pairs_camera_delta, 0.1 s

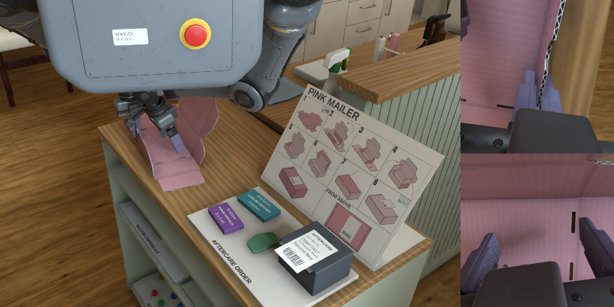R -180 -40 1409, 26 69 68, 53 48 -70, 94. L -305 -68 1466, 4 86 50, -92 23 -32, 7. Base. Camera 801, 1 -83 -56

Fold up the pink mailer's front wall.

R: position x=+13 y=-2 z=+4 rotation rx=+0.0 ry=-6.7 rz=-5.2 | L: position x=+6 y=+10 z=-12 rotation rx=-0.4 ry=-7.7 rz=-5.3 grip=-7 | base forward=+0 left=+0 turn_left=+0.0
